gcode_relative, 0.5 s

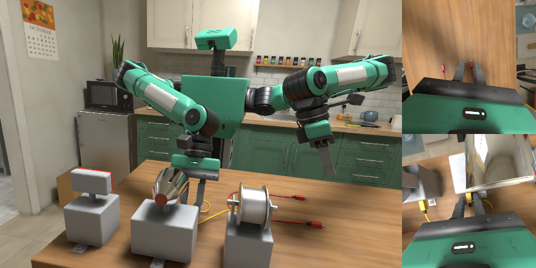R 718 127 51, 42 7 -91, 16 -99 0, 22. L 568 419 151, 5 41 -91, 99 -12 0, 22. Base. Camera 1087 255 332, -92 -29 -25, -31 95 6

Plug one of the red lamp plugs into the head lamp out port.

T1 G91 G1 X-4.4 Y-0.8 Z6.8
T2 G91 G1 X2.2 Y-1.1 Z-9.4 A-0.1 B0.1 C1.5 S31.8
M100 (base) -0.3 0.0 0.0
